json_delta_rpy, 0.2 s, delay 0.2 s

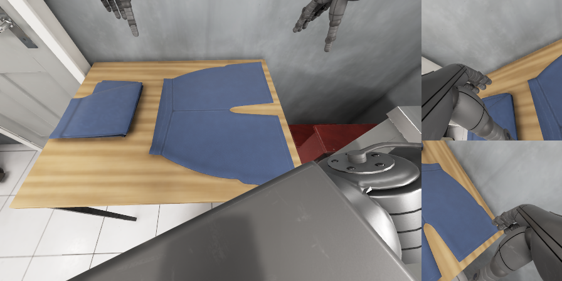R 384 -414 295, -1 0 -100, 100 0 -1, 81, tips 13 -10 103, 18 89 104, 3 90 105, -11 90 102, -24 88 86. L 581 -39 315, -1 0 -100, -100 0 1, 81, tips 13 10 103, 18 -89 104, 3 -90 105, -11 -90 102, -24 -88 86. Base. Camera 121 -33 483, 47 -21 -86, -41 -91 0

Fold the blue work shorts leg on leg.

{"right": {"position": {"x": -2.4, "y": 0.8, "z": 1.1}, "rotation": {"roll": -0.1, "pitch": -0.1, "yaw": 0.0}}, "left": {"position": {"x": -2.4, "y": 0.9, "z": 1.2}, "rotation": {"roll": -0.1, "pitch": -0.1, "yaw": 0.0}}, "base": {"forward": -45.1, "left": 24.5, "turn_left": -1.9}}
